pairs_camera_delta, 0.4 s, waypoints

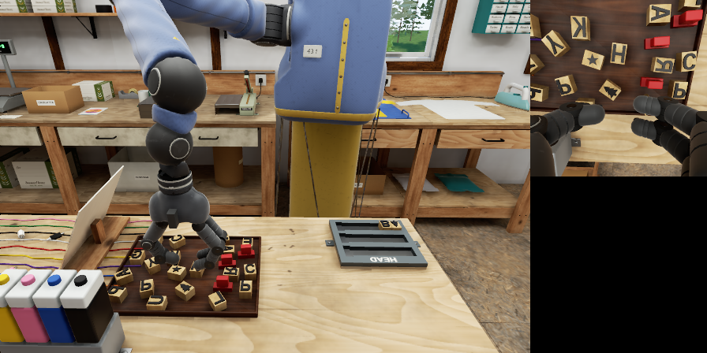R -159 178 667, 1 89 45, 100 1 -3, 32, tips 0 -28 159, 15 26 160, -15 27 160. Base. Camera 554, 0 -90 -44

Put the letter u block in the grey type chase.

position x=-61 y=+43 z=-10 rotation rx=-0.4 ry=-0.2 rz=+0.4 grip=+1 thumb thumb_x=+0 thumb_y=+0 thumb_z=+0 index index_x=+0 index_y=+0 index_z=+0 middle middle_x=+0 middle_y=+0 middle_z=+0 | base forward=+0 left=+0 turn_left=+0.0
